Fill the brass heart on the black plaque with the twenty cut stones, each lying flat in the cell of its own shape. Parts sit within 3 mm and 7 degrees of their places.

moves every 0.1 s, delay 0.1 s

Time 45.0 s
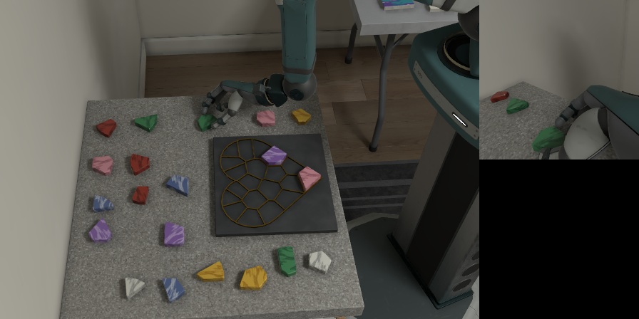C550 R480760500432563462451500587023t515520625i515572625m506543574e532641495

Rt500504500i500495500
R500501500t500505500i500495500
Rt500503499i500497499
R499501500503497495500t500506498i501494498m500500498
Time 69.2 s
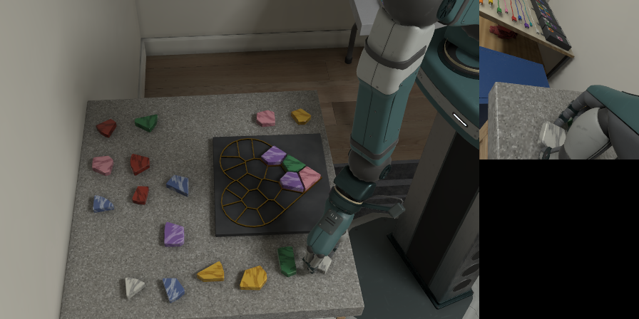C550 R537761401499600501427500431021t515520624i515569626m507543572e557621425

R498501503486524491500m500500497
R499502503485524492500t501512498m500500497
R499503504483523493500i501489498m500500497
R499503504483522494500m500500497
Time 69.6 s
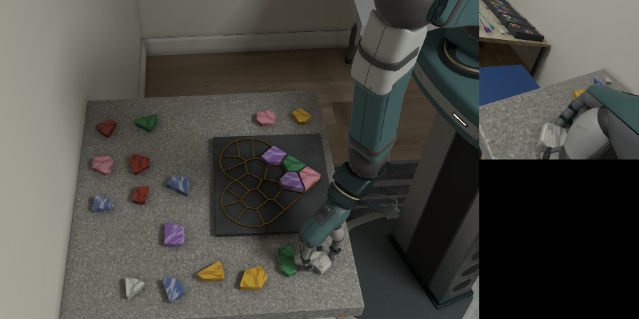C550 R537761401509598480409500458020t515521624i515569625m507543568e555623426

R500503504484518495500m500500497
R501501503486514497500
R501493502492508499500t501511498m500501498
R499484504497504499500
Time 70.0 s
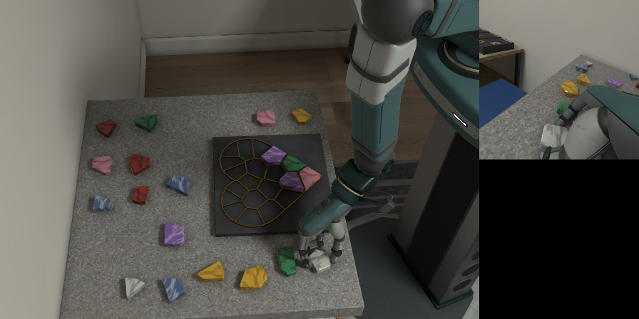C550 R537761402507590456401500484020t515521624i515569625m507543565e551629425

R493475516501506497500
R488471531503510495500m500501499
R482480547504515493500
R478493557504519491500
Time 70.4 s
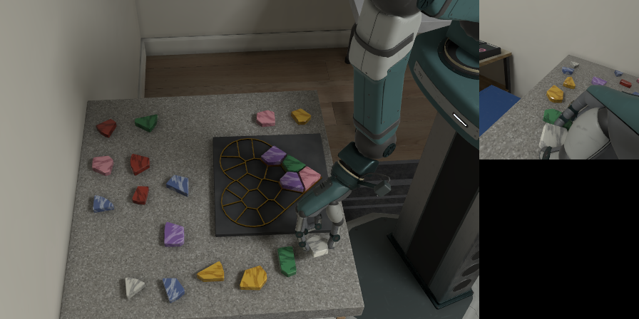C550 R534751408506589455400504494021t515521624i515569625m507544564e553618432

R475500562504521489500
R474501564504522489500
R474501565504521489500
R475502565504520488500
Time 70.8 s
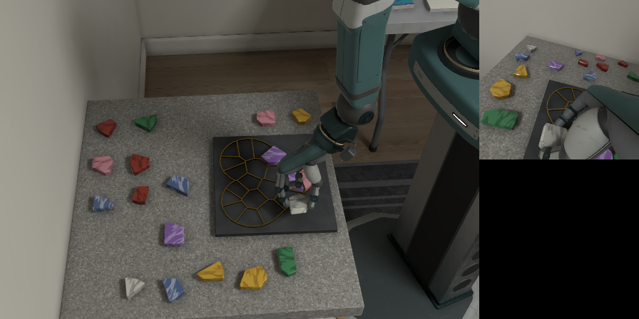C550 R525749432506590457404517523021t515521624i515569625m507545563e550611451

R478505557503518489500
R482507546502514492500
R489506529501508496500
hold
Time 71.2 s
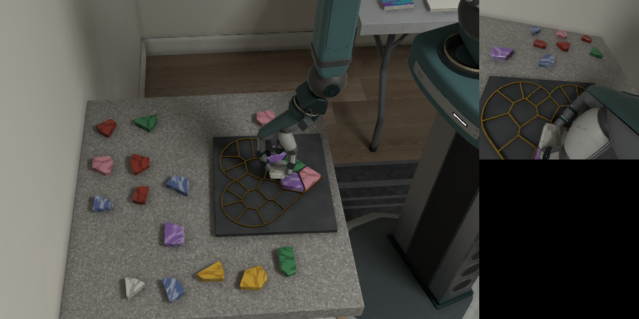C550 R517751454509590458417530547021t515521624i515569625m507545563e548609466

hold
hold
hold
hold
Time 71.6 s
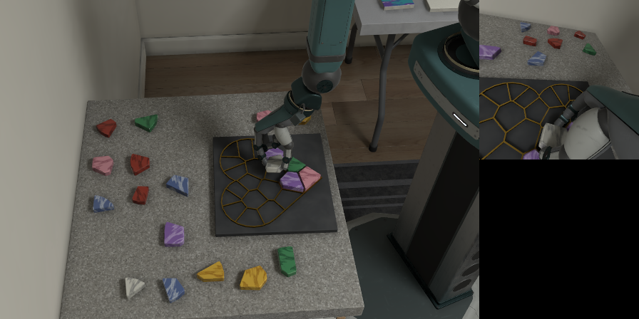C550 R516751457509591458418530549021t515521624i515569625m507545563e547609469

R500503500501499498500
R499506499501498497500
R499508499
R499509500500500499500
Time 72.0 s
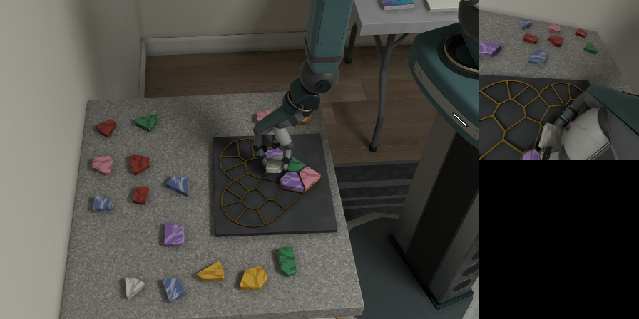C550 R516752457511591459419532548021t515521624i515569625m507545563e546610468

R500508500
R500507500
R499505500
R499503501
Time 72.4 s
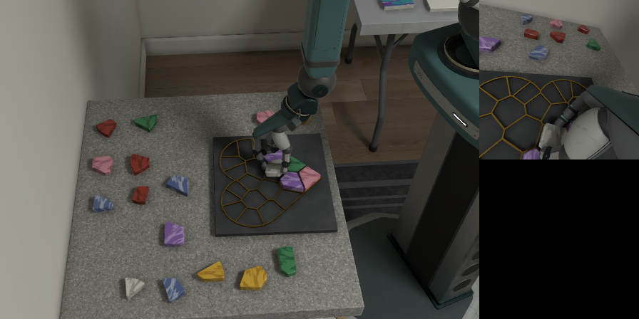C550 R516755457512591459419533548021t515521624i515569625m507545563e544612468

R498503501
R497504501
hold
hold
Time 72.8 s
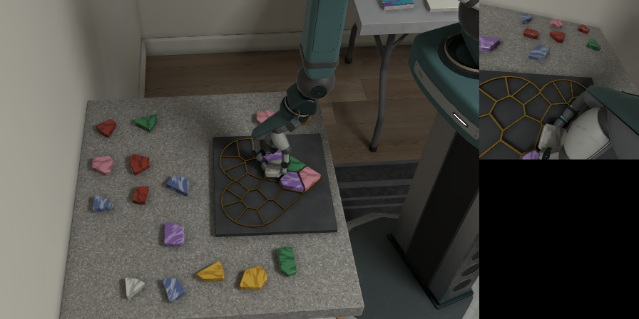C550 R515756458512591459419532549022t516520624i515568625m507545563e544613468

R500501500
hold
Rt499509499i501494499
Rt500503500i501498500
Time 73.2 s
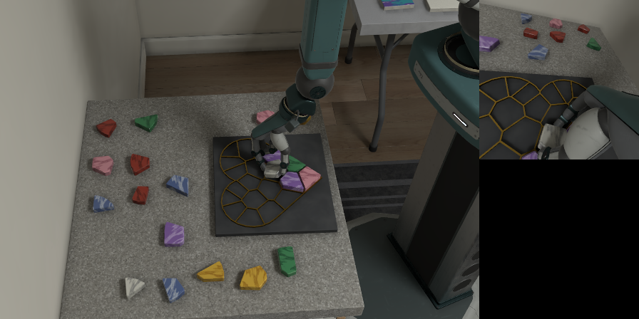C550 R515756457512591459419533549022t516520624i515568625m507545563e544613468

R500500500t500499500i500501500
R500499500t500497500i500503500
R500498500t500495500i499505500
R500493500t500488499i500516499m500499505
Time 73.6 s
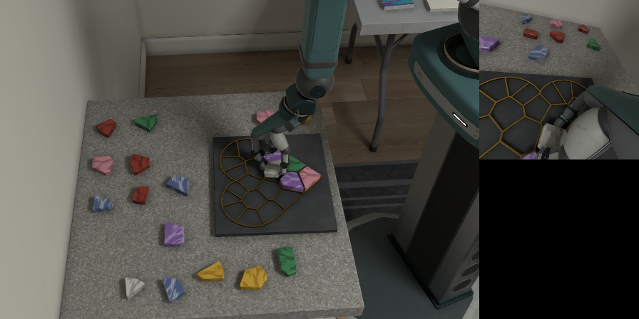C550 R515756458512591459419533549024t516518625i515569626m507545563e544613468

R500489500t499493500i500513500m500498507
R500485500m500498508
R498486499i500502500m500500506
R486492498500498503500m500501504
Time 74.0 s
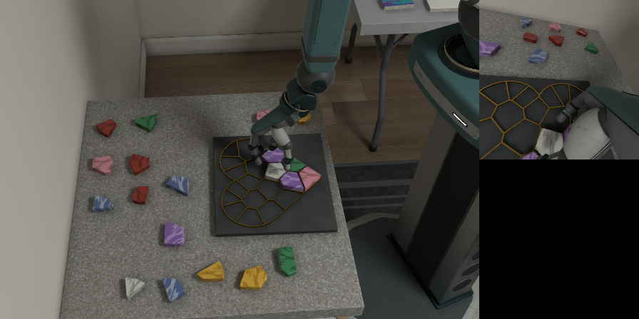C550 R515751458512591459419532549039t516509624i515583625m507543570e547609469

R471501496501496506500t500501500
R456507494502494508500m500500502
R447508492502493509500
R444505492503492510500
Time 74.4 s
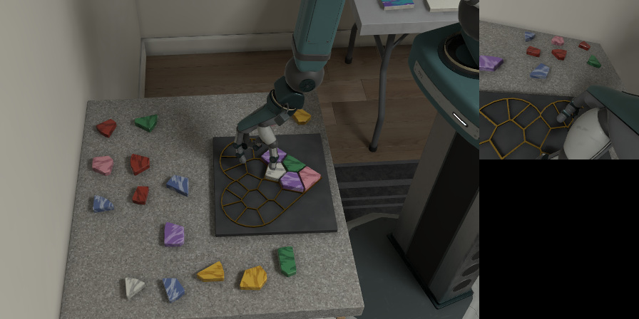C550 R504750456508592461414526545039t515510625i515583625m507544573e546610468

R443504492503492511500
R443508492504492511500
R445513492504492510500
R452512493504493509500
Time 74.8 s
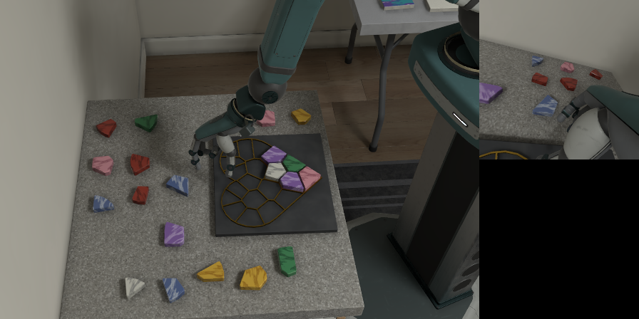C550 R480752453499594466407511535038t516510625i515583625m507543574e540619467

R462508495503495508500
R478505498502497505500
hold
R499501500
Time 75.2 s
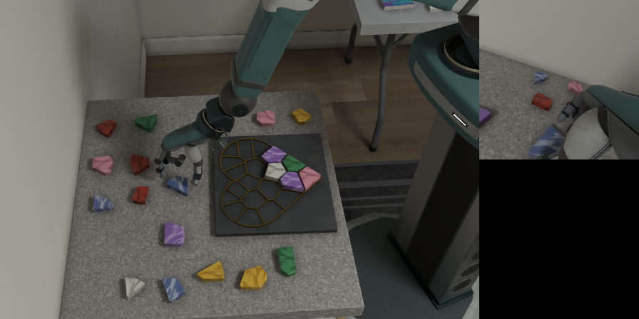C550 R464756451492595470404501528038t516510625i515583625m507543574e535628466

hold
hold
hold
R501507500t499504500i500495500
R501512500
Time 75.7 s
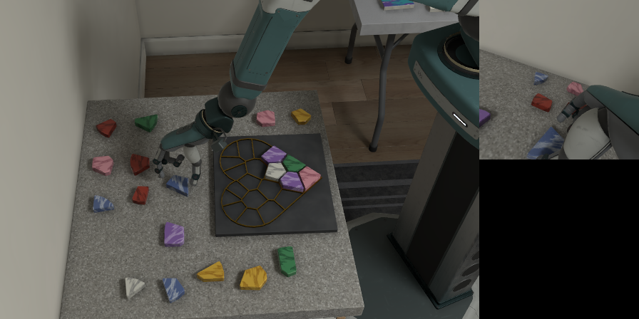C550 R463756451492595471404500528038t516510625i515583625m507543574e535628466

R500514500t500504500i500495500
R499512500t500503500i500495500
R500508500t500504500i500495500
Ri500495500
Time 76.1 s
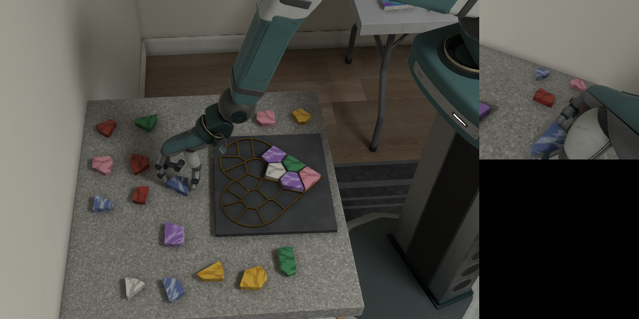C550 R463760451492595470404500528031t515514625i515578625m507543574e533632466

Rt500499500i500501500
R500501500501499500500t501503500i501497500m500500499
R500501499505494499500t501508499i501493499m500500497
R499501498510488498500t501511498i501489498
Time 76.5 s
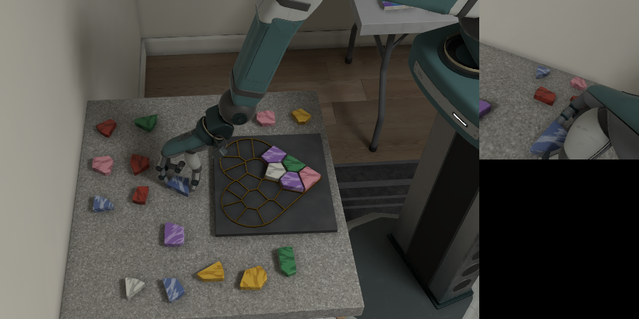C550 R464761451492595471404500527030t515515625i515576625m507543574e533632466

R499500497514481498500m500500497
R499500496517477499500t500511498i501489498m500500497
R500501496518475500500m500500497
R500501496518475501500t500511499m500500497
